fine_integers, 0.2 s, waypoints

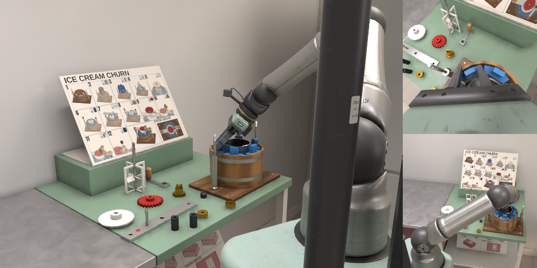R 641 -83 140, 35 55 -76, 84 -54 0, 36. Base. Camera -409 505 512, 86 -43 -27, -45 -89 -1
64133,-8324,13975,-23418,-12803,-8621,3557,0,0,0

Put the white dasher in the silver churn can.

64133,-8323,15775,-23420,-12807,-8623,3557,-1,-1,0
